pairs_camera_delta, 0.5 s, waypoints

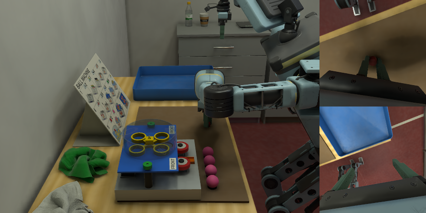R 336 -392 1840, 3 91 42, 16 -42 89, 110. L 211 72 1490, 3 90 43, -56 37 -75, 21. Base. Camera 728, -3 -90 -42

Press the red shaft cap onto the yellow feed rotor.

R: position x=+0 y=+0 z=+0 rotation rx=+0.1 ry=-0.1 rz=+0.2 | L: position x=-16 y=-23 z=-35 rotation rx=+0.1 ry=-0.4 rz=-0.1 grip=-10 | base forward=+0 left=-1 turn_left=+0.0
